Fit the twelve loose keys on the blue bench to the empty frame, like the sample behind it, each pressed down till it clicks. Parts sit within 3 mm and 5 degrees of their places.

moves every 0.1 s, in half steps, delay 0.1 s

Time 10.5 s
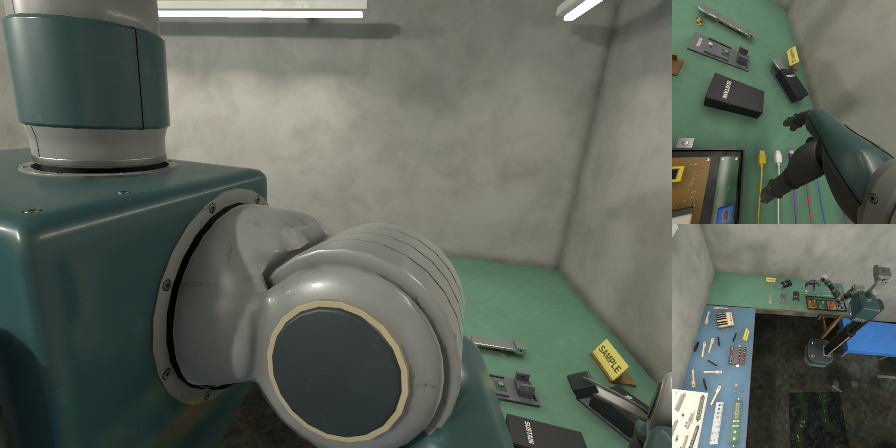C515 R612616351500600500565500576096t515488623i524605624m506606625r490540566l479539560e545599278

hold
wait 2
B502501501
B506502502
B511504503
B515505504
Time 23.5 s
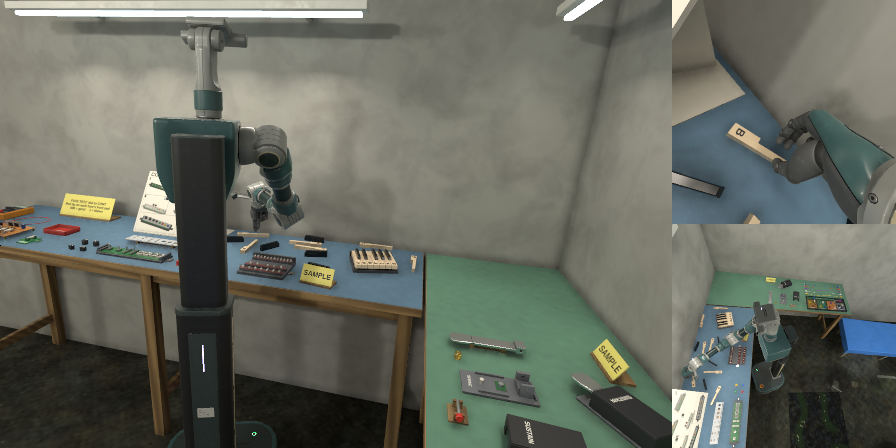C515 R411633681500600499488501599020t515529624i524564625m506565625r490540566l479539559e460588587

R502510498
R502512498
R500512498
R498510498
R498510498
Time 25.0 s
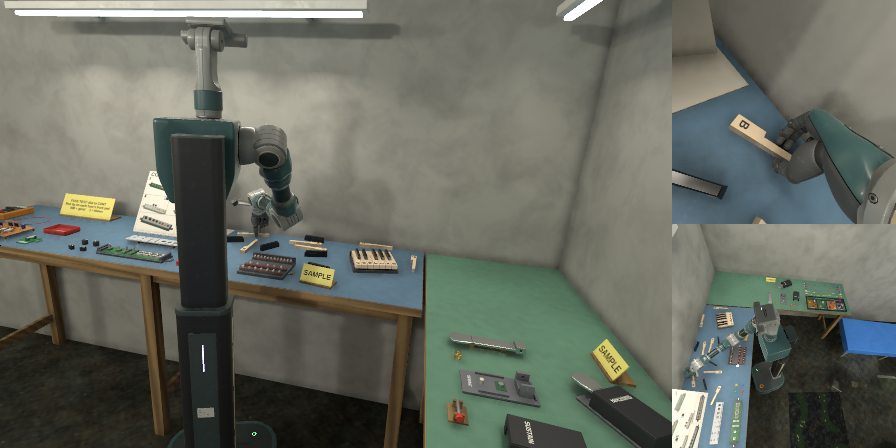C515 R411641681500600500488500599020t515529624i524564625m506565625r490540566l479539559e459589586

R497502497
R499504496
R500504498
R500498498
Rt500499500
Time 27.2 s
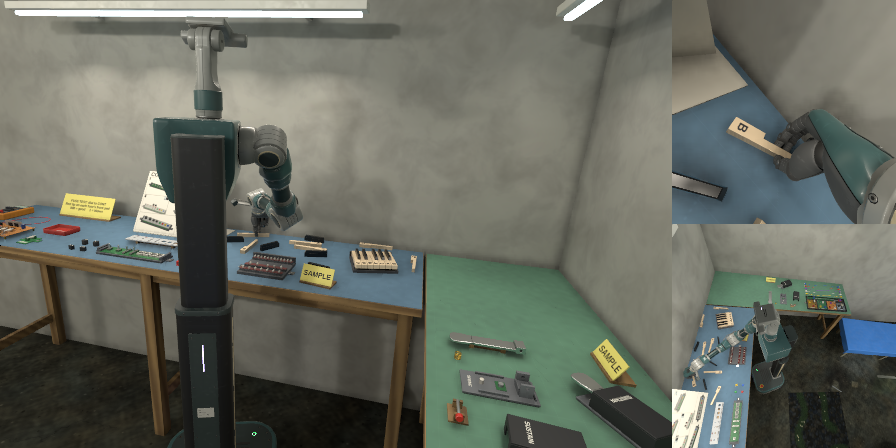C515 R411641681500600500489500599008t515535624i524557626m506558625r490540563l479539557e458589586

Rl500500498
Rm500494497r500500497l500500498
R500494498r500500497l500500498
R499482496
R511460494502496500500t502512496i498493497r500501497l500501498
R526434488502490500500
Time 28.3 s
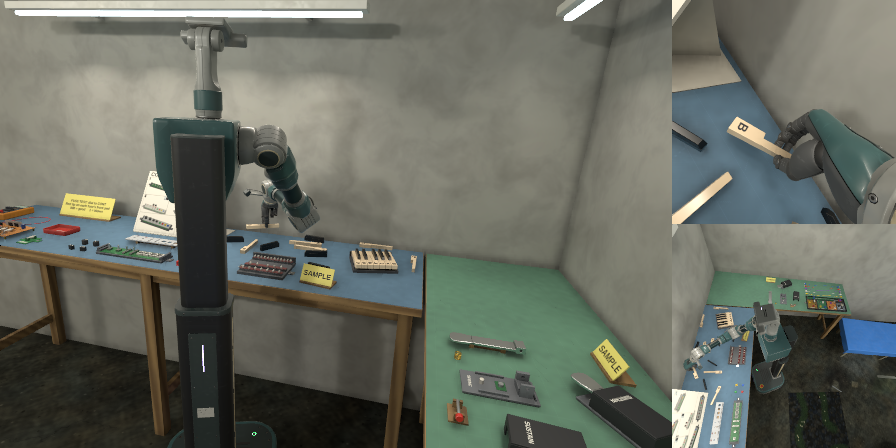C515 R426627674500600500471500596007t515535624i524557625m506558625r490541557l478541552e478589581

R590500406500460500500
R579500395500460500500
R573502386498460500500
R563500378498458500500
R556500371498458500500
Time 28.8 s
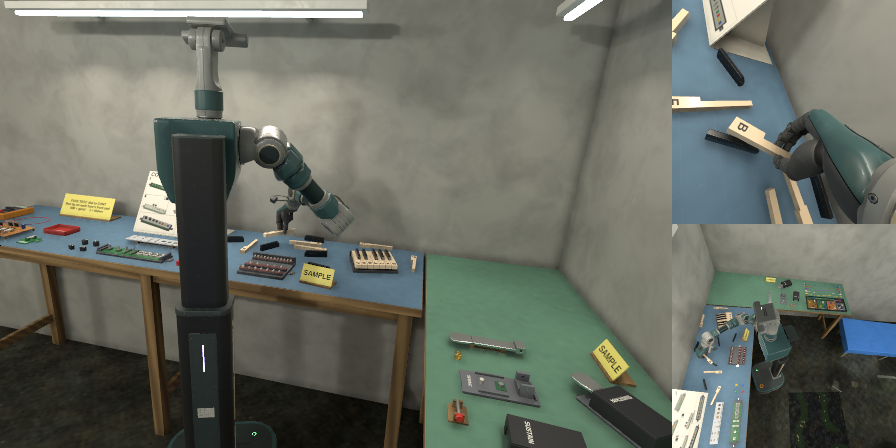C515 R449626651500600501441499580007t515535624i524557625m506558625r490543556l478542551e507583562

R546500365498460502500
R539502360498460502500
R528502359500460500500
R520502360500462500500
R510502369498466500500
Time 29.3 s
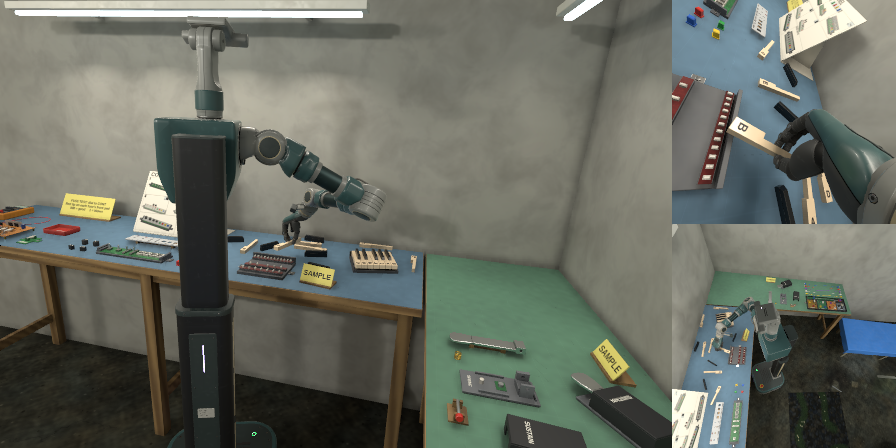C515 R460626617500600502416499555007t515535624i524557625m506558625r490543556l478542551e529561541

R505502384498470500500
R499500402498474500500
R495500421498478500500e503370577
R493502442500484500500e491410563
R496506462500490500500e493462526
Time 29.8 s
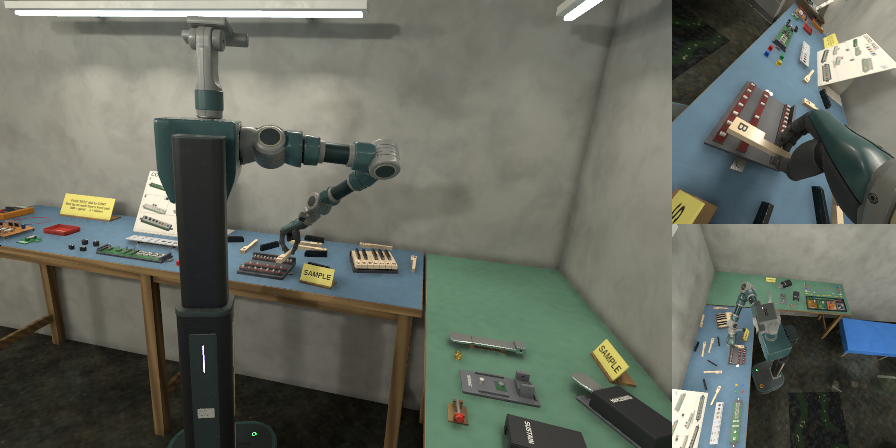C515 R462626590499600501405498531007t515535624i524557625m506558625r490543556l478542551e537527547

R496512474500494500500e499504496
R495516487e505534478
R494514493e507538474
R495508497498500498500e504526481
hold
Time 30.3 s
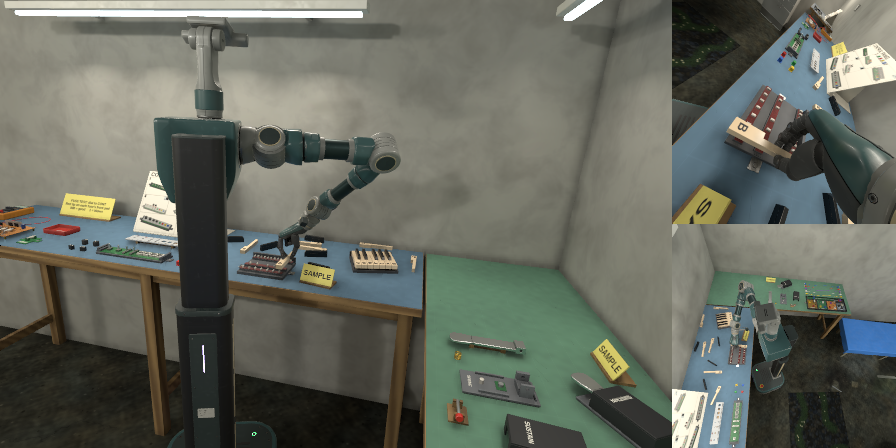C515 R461629585498600501404498526007t515535624i524557625m506558625r490543556l478542551e536527547

hold
hold
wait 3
R493502497
hold
hold
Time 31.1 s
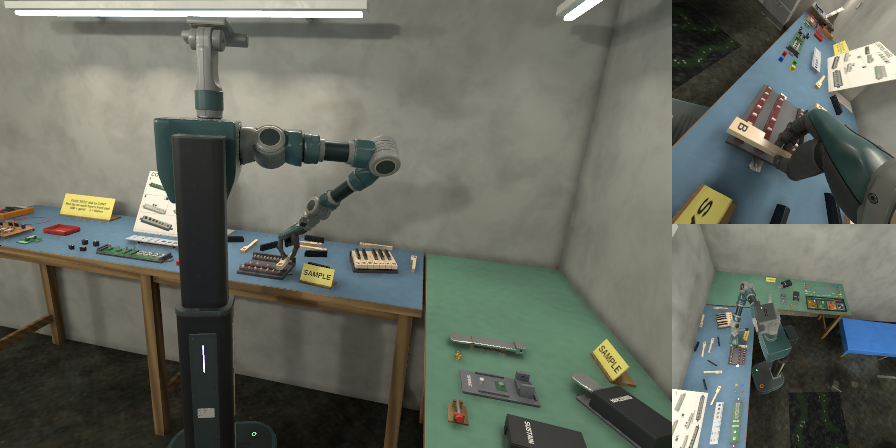C515 R461630584499600500404499526007t515535624i524557625m506558625r490543556l478542551e537528546

R496500499502500500500
hold
hold
R492502500500498502500
R490506500498498502500
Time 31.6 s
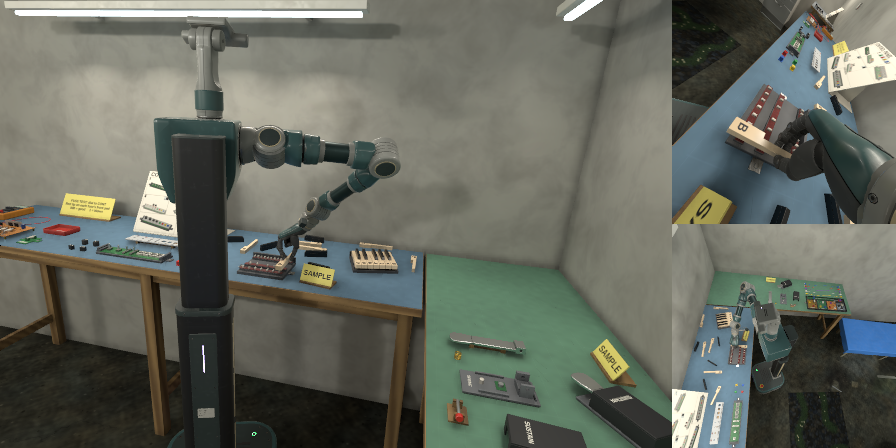C515 R461630585499600501404499526007t515535624i524557625m506558625r490543556l478542551e537529545

R490508500
R490510500500500502500
R494512499
R496514499
R498510498i499494498m499494497e497522484
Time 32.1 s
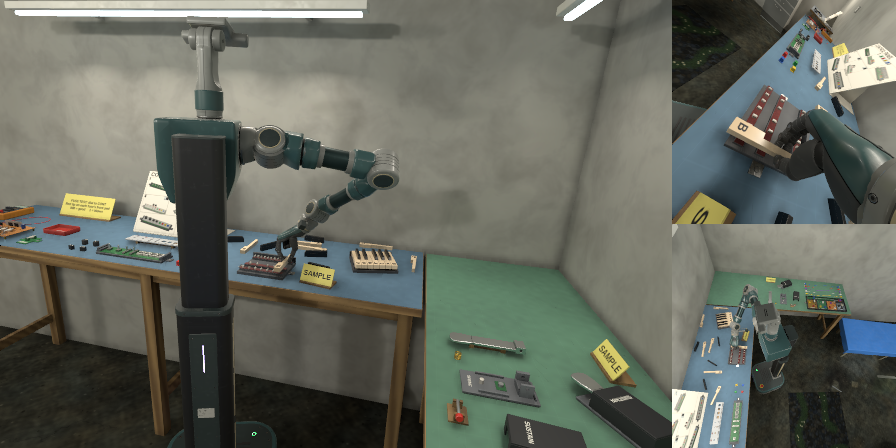C515 R460632585497600500403497526007t515535624i524557625m506558625r490543556l478542551e537538539

R496508499e497520486
hold
hold
R498502498
hold
hold
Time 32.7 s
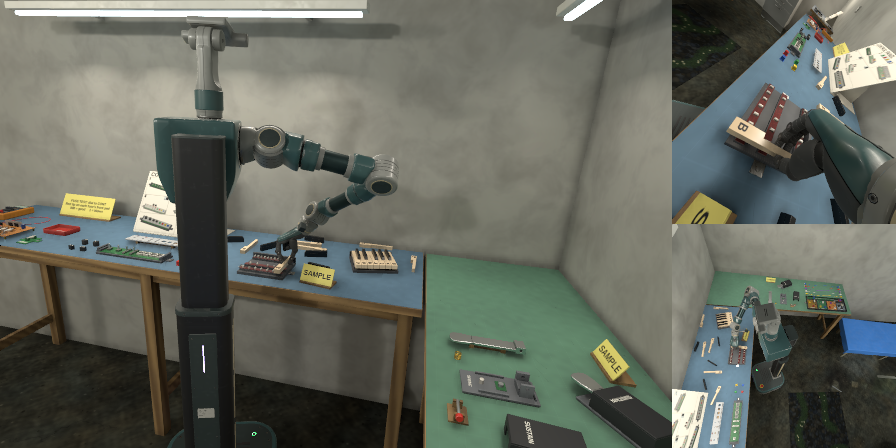C515 R460634585497600501403497526007t515535624i524556625m506558624r490543556l478542551e536541537

R498504498t503521492i498490496m500491496r500500501
R500506498t505533485i497483493m499485492
R498510498t505536482i496482492m499483491
R498516498
R498520498m501484492r500500499
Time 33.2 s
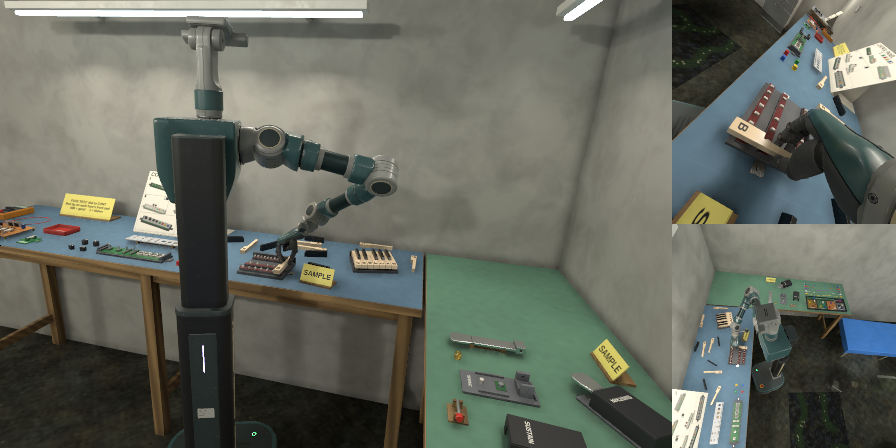C515 R460634585497600501403497525006t514535624i523556625m504557624r490543557l478542551e536542537

R498518500i498482492
R498514500i499481491m502485492
hold
R498514502
hold
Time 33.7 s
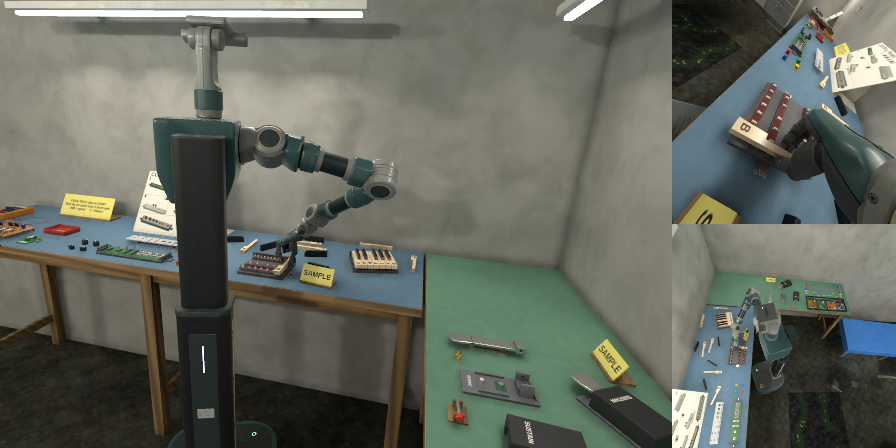C515 R459636584497600501403497525006t512535624i516555624m502556624r490543556l478542551e536544535

hold
R499508504t504520493i503488496m502492497
R499502504t499500500i499500500m500499500
R498498502t500499500i499501500m500501500
R498494502t499499500i498501500m499502500
R498484502t500499499i499502499
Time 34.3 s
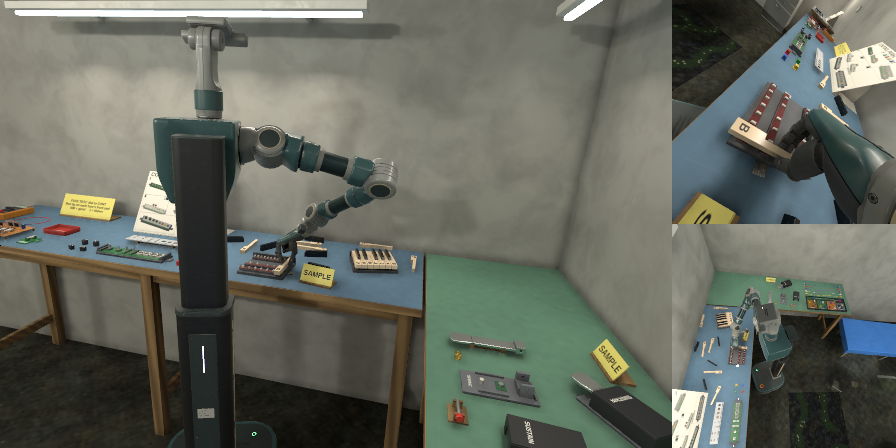C515 R459635585497600500403497525009t512533624i516557625m502557624r490543556l478542551e536544536

R497472503500502500500t500500499i500500499r500500501
R481462506500510500500t501495500i501506500m500506500r500499502l500499501
R464464514498518500500t502496501i504506501m502506501r500498506l501498505
R438476526498532500500i505506501m502504501r500499504l500499504e485580469
R418492536500544500500m503501501r500499503l500499503e464640457
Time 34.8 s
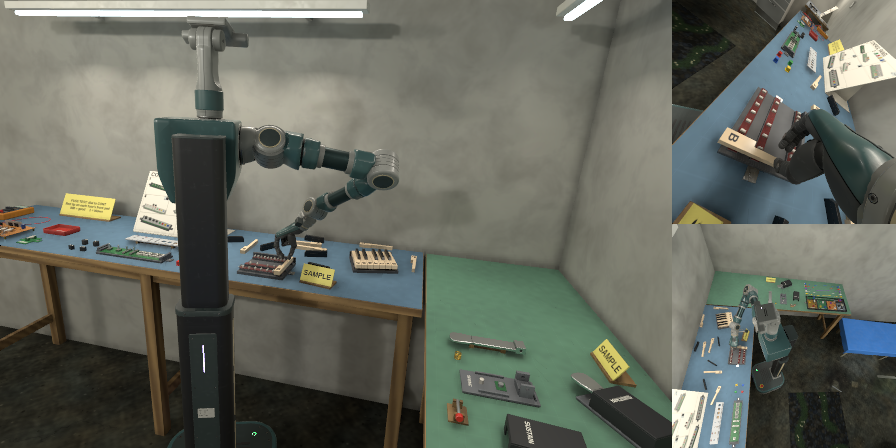C515 R457629587497600500405497531018t513529624i517562625m502563624r490542558l478540553e537539539

R396498549500556498500t501500500i504501500r500500502l500500502e435676473
R384500560500564498500m502501500e407678504
R375498566502568498500r500500502l501500502e385664538
R375500566502570498500r500500502e365648548
R377498566502570500500r500500502l500500502e335638542
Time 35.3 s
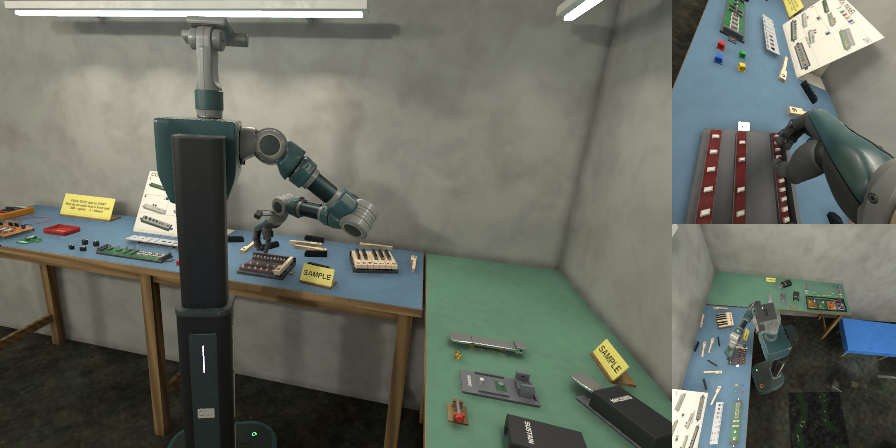C515 R435628598498600500426498568021t515529624i523565625m506565625r490541563l478540557e518579536

R377498564502570500500r500500502e309622534
R377500564500570500500e295594535
R375500564500570498500r500499501e297558545
R378500562500570498500r500499501l501499501e318522565
R382500561500568498500e330498566
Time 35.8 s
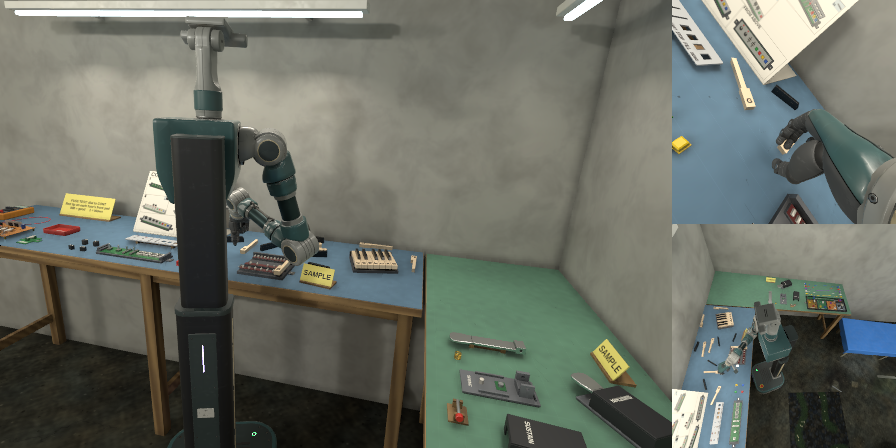C515 R401627616499600500484499599021t515529624i523565625m506565625r490541565l478540559e471606548

R392500557500564500500e351478570
R400500549500556500500e378462578
R421500540502546500500e410454577
R440500534500538500500e430456563
R458512522500528500500e450464544
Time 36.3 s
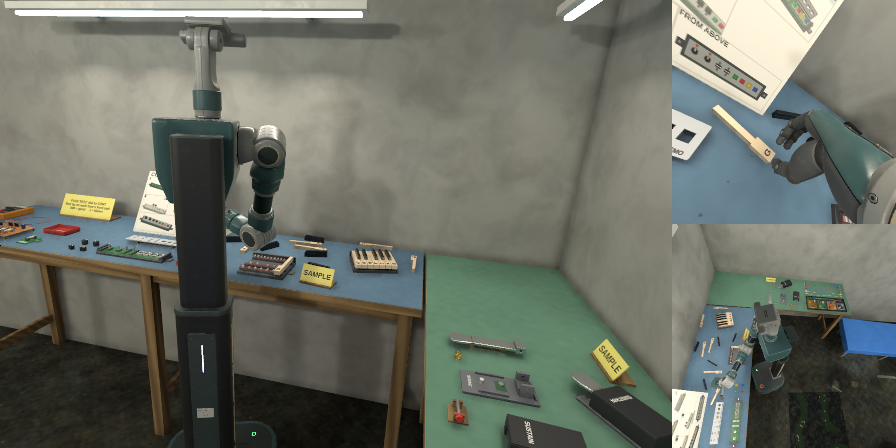C515 R375627630500600500535500594021t515529624i523565625m506565625r490540566l479539560e436601566

R470528513500518500500e472474531
R485534505e492484520
R495528503500504502500e501492514
R500516500e504496509
hold
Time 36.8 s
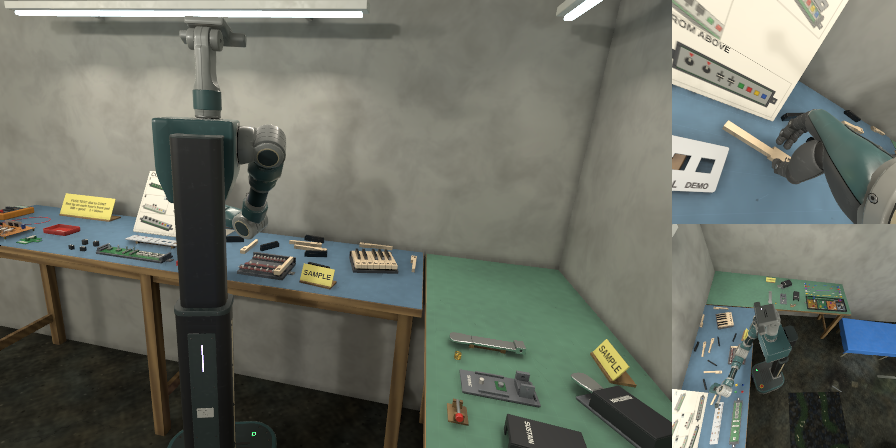C515 R368633634500600500549500587021t515529624i523565625m506565625r490540566l479539560e429595574

R500500498
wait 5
R503498497
hold
hold
hold
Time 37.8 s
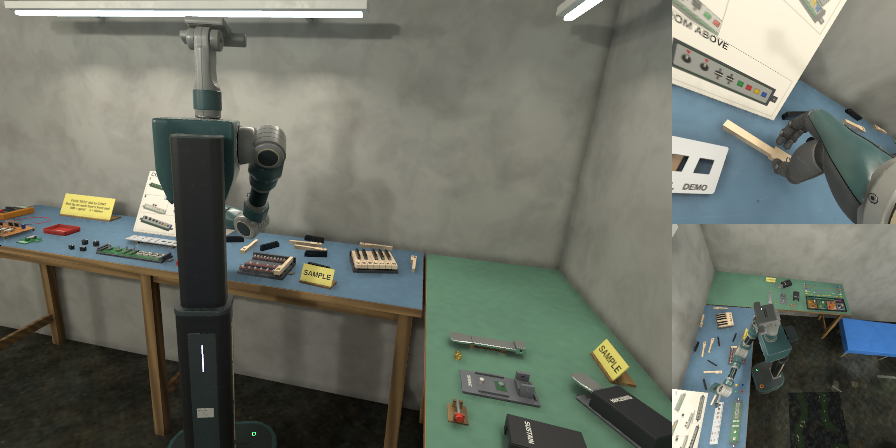C515 R368634634499600500549500587021t515529624i523565625m506565625r490540566l479539560e430595574

R487502507e491486516
R477506517500500498500e482474531
R469512525e473466537
R469516525e470466533
R475518518500502500500e477472524
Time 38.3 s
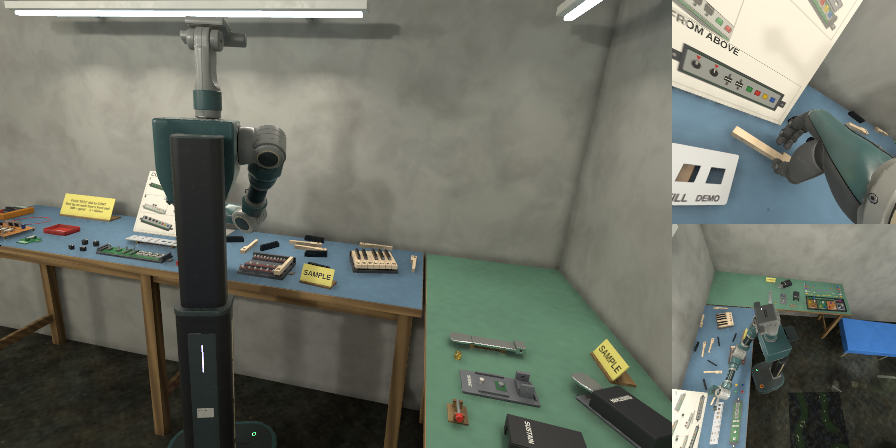C515 R364635637500600500549500587021t515529624i523565625m506565625r490540566l479539560e427591579

R486520509t500503500i500498500m500498500e483480516
R494518501t500505500i500496500m500495500e494488510
R498514500i500496500e500492508
Rt500505500i500496500m500495500e502494508
R502504500t500504500i500495500m500495500
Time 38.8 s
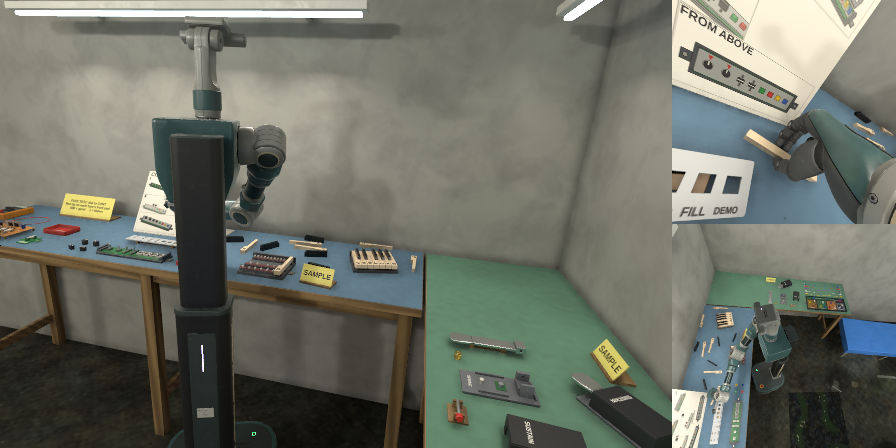C515 R361640640501600500550500587013t515533624i523561625m506561625r490540566l479539560e424586583

Rt500504500m500495500
Rt500502500i500499500m500499500
Rt501507498i500498499m500498499r500500499l500500499
Rt501512496i499496498m500496497r500500497l500500497
Rt501514495i499495498m500494497l501500497
Ri499494498r500500497
Rt501513496i499493498m499493497r500500497l501501497
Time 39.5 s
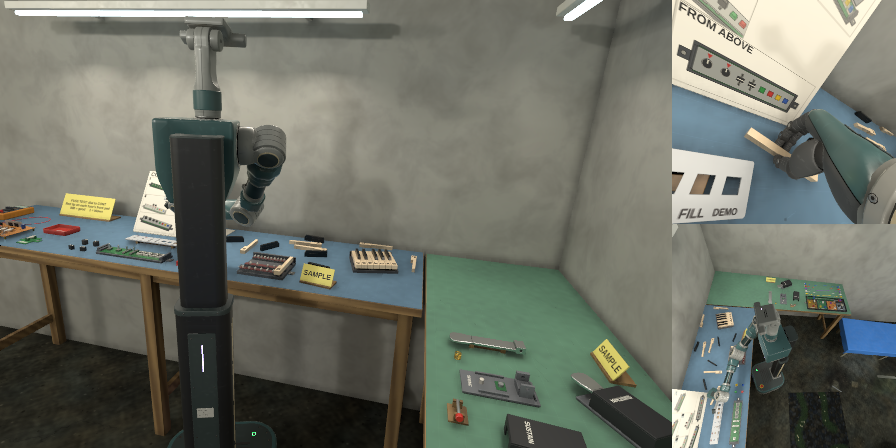C515 R361641640500600500550500587008t515536624i524559625m507559625r490540564l479539557e424586583

Rr500500497
Rr500500497
R500494498r500500497l500500498e504494509
R502482498500498500500e510490516
R507460496500490500500r500501497l500500498e531486528
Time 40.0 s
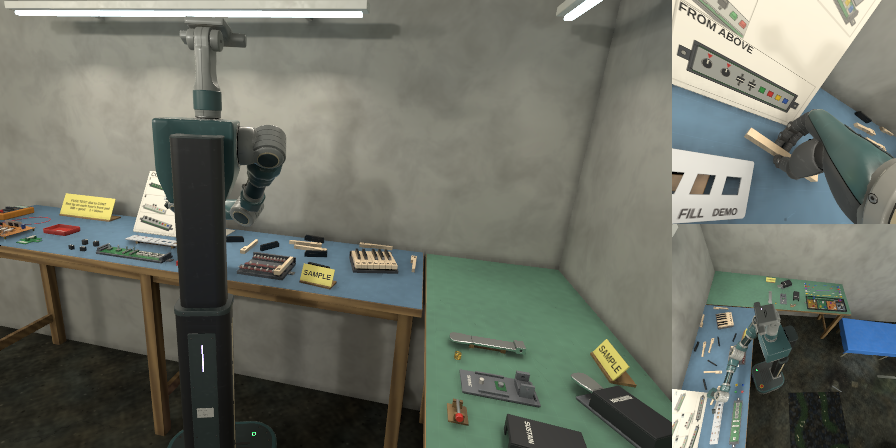C515 R361640640500600500550500587008t515536624i524559625m506558625r491540560l479540554e424585584

R514436491500476500500e557480543
R527434484500458500500e585482549
R538454475498440500500r499501499l500501499e607490538
R545478470498428498500e620496525
R546492469500422500500
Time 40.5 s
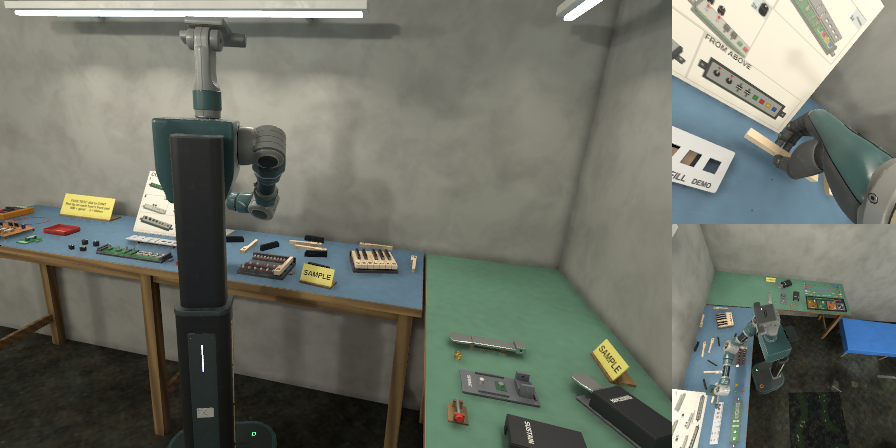C515 R364629638500600500531499595008t515536624i524558625m506558625r491541557l479540552e441582593

R546498467500420500500r500502499l500501499
R548500467498420500500
R546500469498420500500
R546502469498420500500
R545500470500420500500
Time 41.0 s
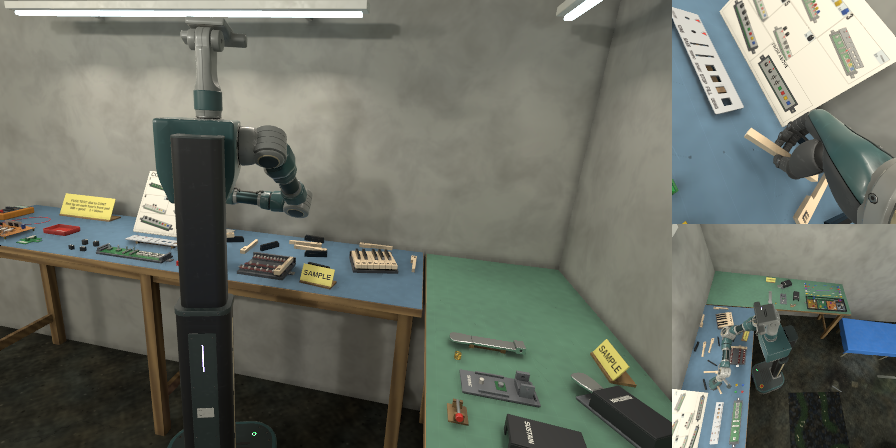C515 R376627630500600500464500593008t515536624i524558625m506558625r490543556l478541551e471579595

R547498471500420500500
R547498471498420500500
R545498472498420502500
R545500472498420502500
R543500474500422500500
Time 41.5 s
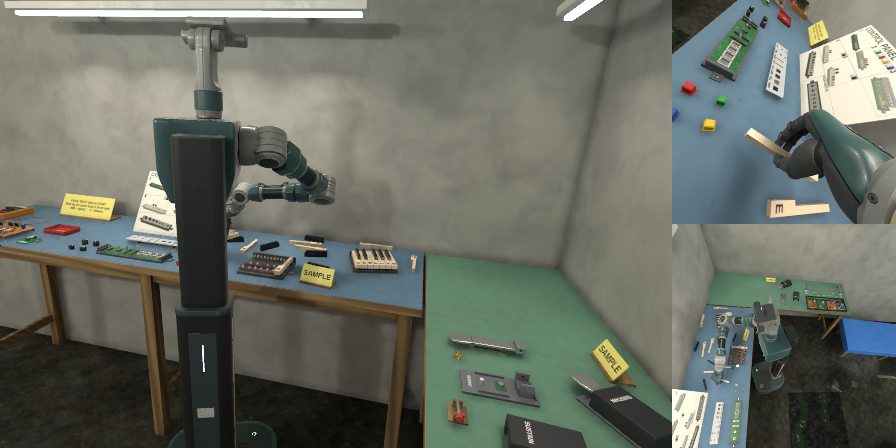C515 R389627622500600501409500541008t515536624i524558625m506558625r490543556l478541551e491565596

R544498476500422500500
R543498474498422500500
R545500472498420500500
R545500470498420500500
R545500470500418500500
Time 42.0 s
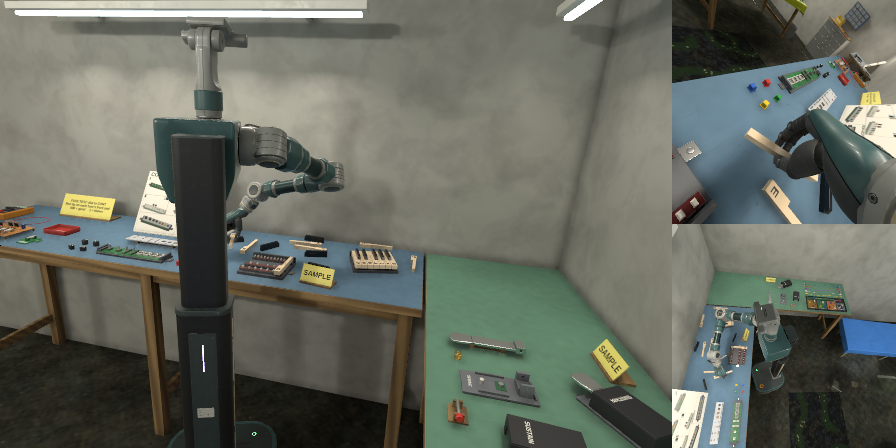C515 R401627615499600501403499474008t515536624i524558625m506558625r490543556l478541551e497555597

R545500470500418498500e484496512
R545500470500418498500e481494514
R545498470498418498500e479494515
R545500470498420498500e479496515
R545500470500420498500e481494514
